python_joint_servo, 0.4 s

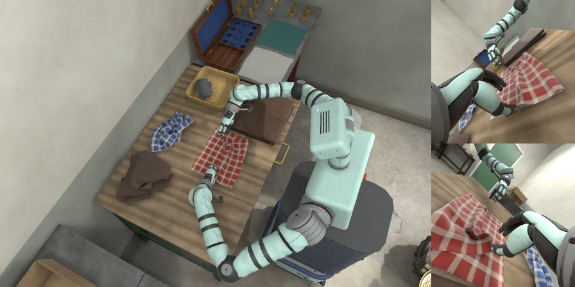R joints 60 49 -42 81 134 -68 -40, 566 -105 866, 1 38 -93, 13 92 38, 30, tips 13 19 104, 17 60 105, 3 62 105. L joints 50 59 -39 103 117 -54 -25, 512 124 864, 6 -34 -94, -28 90 -34, 43, tips 12 -12 104, 17 -68 105, 4 -67 105. Torso joints 185. Base. Camera 185 601 2148, 27 -43 -86, -89 -45 -5
right.servo_j([1.050, 0.854, -0.739, 1.416, 2.334, -1.186, -0.707])
right.gripper.move(0.030)
right.move_thumb(0.013, 0.019, 0.104)
right.move_index(0.017, 0.060, 0.105)
right.move_middle(0.003, 0.062, 0.105)
left.servo_j([0.867, 1.033, -0.687, 1.805, 2.047, -0.950, -0.435])
left.gripper.move(0.043)
left.move_thumb(0.012, -0.012, 0.104)
left.move_index(0.017, -0.068, 0.105)
left.move_middle(0.004, -0.067, 0.105)
torso.move(0.185)
base.move(0.000, 0.000, 0.000)

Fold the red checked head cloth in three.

right.servo_j([1.069, 0.924, -0.819, 1.563, 2.088, -0.975, -0.443])
right.gripper.move(0.032)
right.move_thumb(0.012, 0.017, 0.104)
right.move_index(0.017, 0.061, 0.105)
right.move_middle(0.003, 0.062, 0.106)
left.servo_j([0.921, 1.090, -0.784, 1.932, 1.676, -0.824, 0.018])
left.move_thumb(0.012, -0.011, 0.104)
